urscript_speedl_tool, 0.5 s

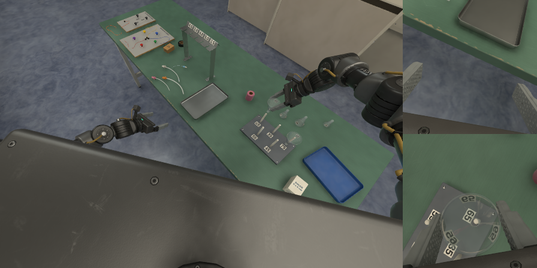R 362 607 468, -53 84 10, 18 0 98, 63. L -235 696 428, 53 59 61, 78 -7 -62, 110. Base. Camera 799, 0 90 44, 100 0 0

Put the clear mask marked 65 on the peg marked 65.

speedl(in_tool([-0.021, 0.000, 0.038, 0.00, 0.00, 0.00]), a=5) # right
rq_move(132) # right
speedl(in_tool([0.000, 0.000, 0.000, 0.00, 0.00, 0.00]), a=5) # left
rq_move(0) # left
set_base([0.000, 0.000, 0.000])
